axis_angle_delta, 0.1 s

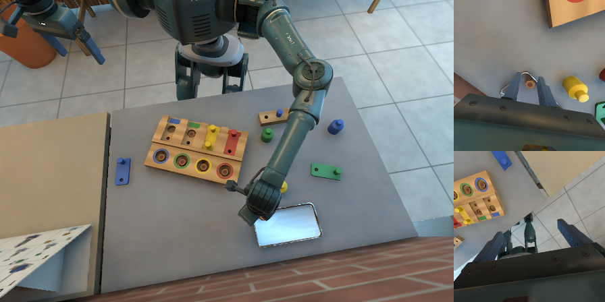R 363 -203 315, 0 0 -100, 0 -100 0, 110. L 595 366 59, 1 1 -100, -89 46 -1, 33. Base. Camera 694 323 728, -36 -13 -92, -28 96 -3

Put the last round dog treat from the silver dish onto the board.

right position: 0.0 0.0 0.0
left position: 0.7 2.9 -1.2; rotation: -0.94 0.35 0.00 0.8
base: 0.0 0.0 0.0
